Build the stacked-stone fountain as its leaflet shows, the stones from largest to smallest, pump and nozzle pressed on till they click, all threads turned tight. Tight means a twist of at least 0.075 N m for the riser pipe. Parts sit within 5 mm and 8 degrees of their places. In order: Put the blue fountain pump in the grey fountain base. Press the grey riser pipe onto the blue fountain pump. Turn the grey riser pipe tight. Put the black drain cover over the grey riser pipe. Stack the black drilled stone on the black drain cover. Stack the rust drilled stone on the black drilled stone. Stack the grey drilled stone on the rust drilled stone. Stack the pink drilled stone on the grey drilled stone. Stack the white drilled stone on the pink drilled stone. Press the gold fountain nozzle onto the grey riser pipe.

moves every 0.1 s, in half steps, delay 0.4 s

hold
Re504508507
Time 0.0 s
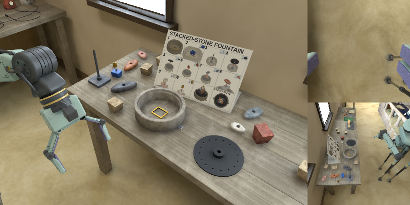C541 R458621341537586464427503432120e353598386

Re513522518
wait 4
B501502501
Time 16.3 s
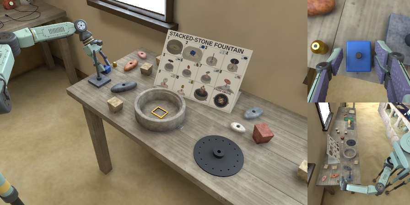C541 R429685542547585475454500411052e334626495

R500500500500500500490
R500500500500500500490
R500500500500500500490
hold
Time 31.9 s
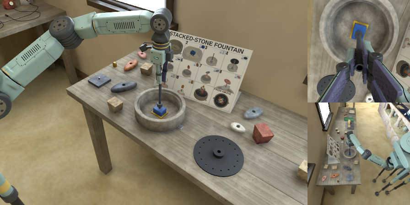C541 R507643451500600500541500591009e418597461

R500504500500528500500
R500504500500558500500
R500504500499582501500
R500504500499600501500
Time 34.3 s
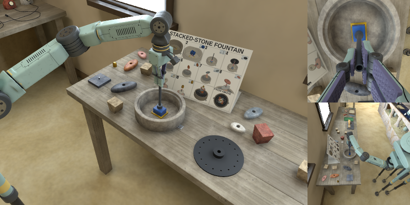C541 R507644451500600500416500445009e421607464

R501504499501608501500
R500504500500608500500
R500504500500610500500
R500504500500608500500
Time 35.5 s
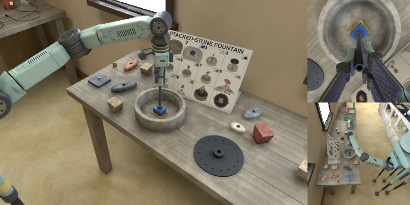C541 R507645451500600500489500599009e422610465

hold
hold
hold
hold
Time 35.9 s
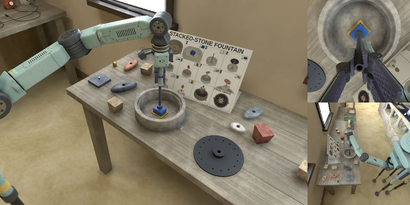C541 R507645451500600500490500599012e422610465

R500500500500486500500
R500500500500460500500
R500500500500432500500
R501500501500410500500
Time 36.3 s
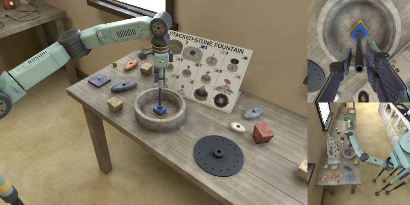C541 R507645451500600500490500599024e422610465

R501500501500400500500
R500498500500394500500
R500498500500394500500e501500499
R501500501500396500500
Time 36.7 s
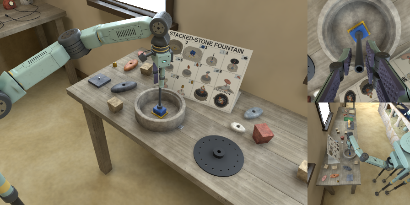C541 R507645451500600500454500589024e421610465

R501502501500396500500
R500500500500394500500
R500500500500396500500
R500500500500396500500
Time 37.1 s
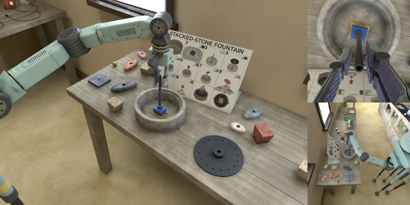C541 R507645451500600500402500520024e422609464

R500498500500394500500
R499498501500394500500
R499500501500396500500
R499500501501394499500
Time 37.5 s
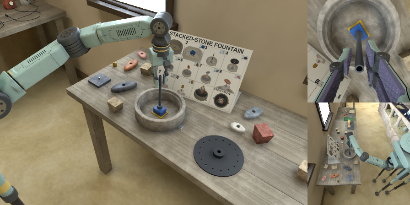C541 R507645451500600500411500454024e421608464

R500500500501396499500
R499500499500396500500
R499500499500396500500
R500498500500396500500
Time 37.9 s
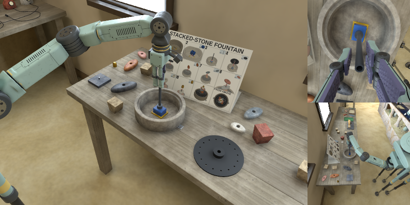C541 R507645451500600500482500402024e421606464

R500500500500396500500
R500500500500396500500
R500500500500394500500
R500498500500392500500
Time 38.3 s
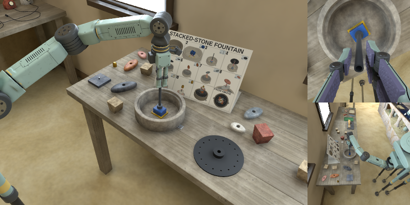C541 R507645451500600501549501413024e420604464

R499500499500394500500
R499500499500394500500
R500498500501396499500
R501498499501398499500
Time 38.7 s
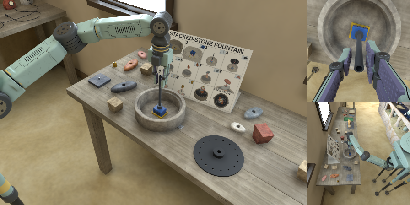C541 R507645451500600500596500473024e420602463

R500500500500404500500
R500500500499418499500
R500500500500444500500
hold
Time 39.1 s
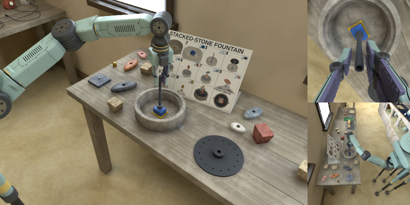C541 R507644451500600501582500558024e419599462

R501500499500496500500
hold
R500500500500500500476
hold
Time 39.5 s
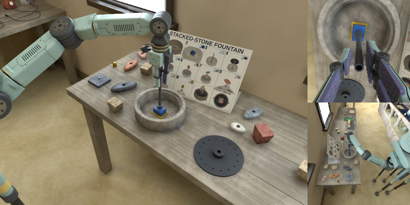C541 R507645451500600500551500586024e418598462

hold
hold
hold
hold
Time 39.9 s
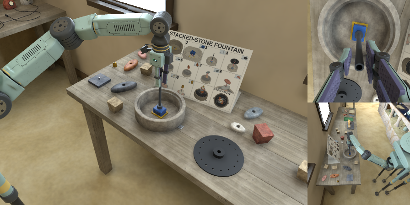C541 R507645451500600500550500587020e418598462

hold
hold
hold
hold
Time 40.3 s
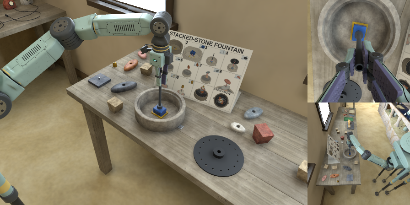C541 R507645451500600500550500586009e418598462

R500500500500528500500
R500500500500558500500
R500500500500580500500
R500500500500594500500
R500500500500604500500
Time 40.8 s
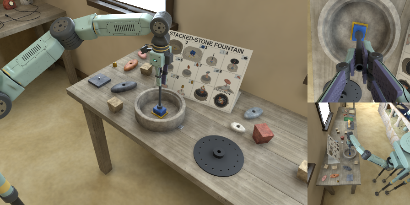C541 R507645451500600500553500585009e419598462

R500500500500606500500
R499500501499604501500
R500500500499606501500
R500500500500604500500
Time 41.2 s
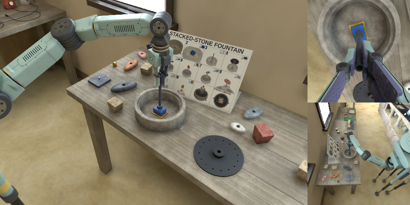C541 R507645451500600501593500537009e419600463

R500500500500606500500
R500500500500606500500
R500500500500606500500
R501500501500604500500
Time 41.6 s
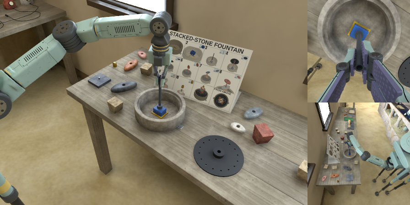C541 R507645451500600500592500460009e419603464

R501502501500606500500
R500502500500604500500
R500502500500606500500
R500502500500606500500
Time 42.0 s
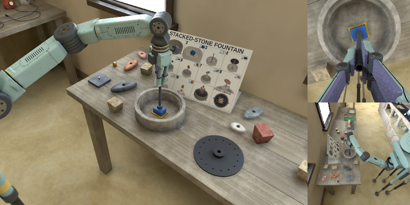C541 R507645451500600500525500403009e420605464

R500502500501604501500
R500502500501606501500
R500502500500604500500
R500502500500606500500
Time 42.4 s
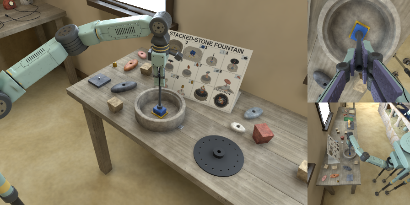C541 R507645451500600500458500409009e420607465

R501502499500604500500
R501502499501604501500
R500502500500604500500
R500502500500604500500
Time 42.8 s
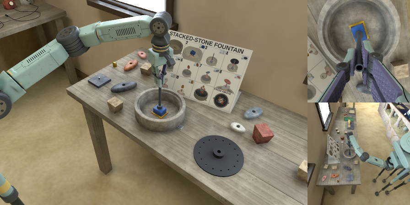C541 R507645451500600500406500467009e421608465

R500502500500604500500
R500502500500606500500
R500502500500604500500
R500502500500590500500
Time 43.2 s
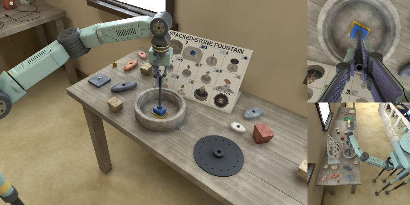C541 R507645451500600500415500552009e421609465

R500502500500568500500
R500502500500538500500
hold
hold
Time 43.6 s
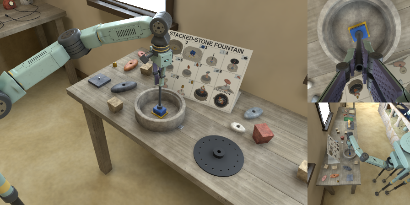C541 R507645451500600500466500594009e422610465

hold
R500502500500500500515
hold
hold
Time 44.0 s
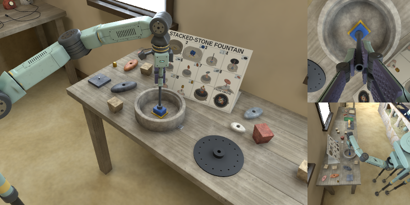C541 R507645451500600500490500599009e422610465

hold
hold
hold
R500500500500484500500
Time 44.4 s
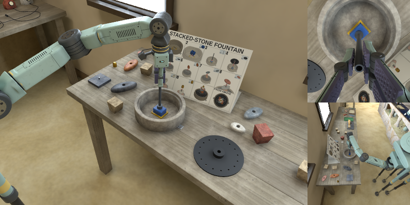C541 R507645451500600500490500600021e422611465

R500500500500458500500
R500500500500432500500
R500500500500412500500
R500498500500398500500
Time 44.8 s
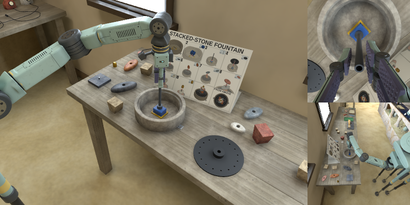C541 R507645451500600500485500599024e422610465

R501498501500394500500e503500497
R501500501500396500500
R500502500500396500500
R500500500500394500500
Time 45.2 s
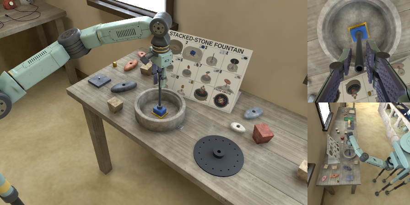C541 R507645451500600500423500564024e421609465

R500498500500394500500
R500500500500394500500
R500500500500394500500
R500500503500394500500
